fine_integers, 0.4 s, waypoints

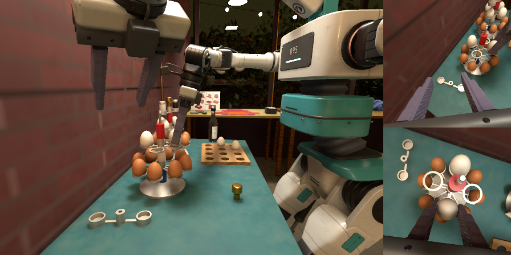R 537 78 173, 26 1 -97, 5 -100 0, 43. L 608 347 316, 38 -60 -71, -84 -54 0, 59. Base. Camera 483 698 339, 1 -98 -21, -100 0 -1
53718,7789,17305,-31067,-757,-4099,4333,60787,34727,31615,22836,-12499,9415,5929,0,0,0

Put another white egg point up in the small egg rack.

53730,7794,16605,-31057,-750,-4113,4021,60774,34725,31635,22836,-12502,9410,5929,-8,0,0
